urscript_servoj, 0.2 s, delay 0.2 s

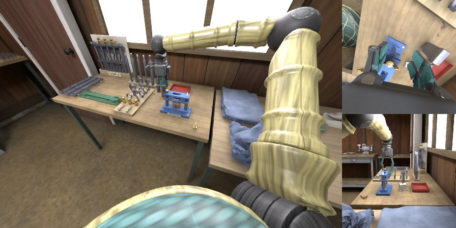R joints 131 41 54 101 -61 -80 -12, 740 -215 159, 0 -1 -100, 86 -51 0, 62. Torso joints 460. Base. Head -21 42. Camera 128 -31 515, 69 -27 -67, -37 -93 0
servoj([2.2921, 0.7116, 0.9359, 1.7575, -1.0715, -1.3906, -0.2153])
rq_move(113)
set_torso([0.460])
set_base([0.000, 0.000, 0.0000])
set_head([-0.3747, 0.7386])

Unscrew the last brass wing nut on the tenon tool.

servoj([2.3368, 0.8262, 0.9047, 1.8191, -1.1054, -1.4168, -0.2569])
rq_move(114)
set_base([0.000, 0.000, 0.0003])
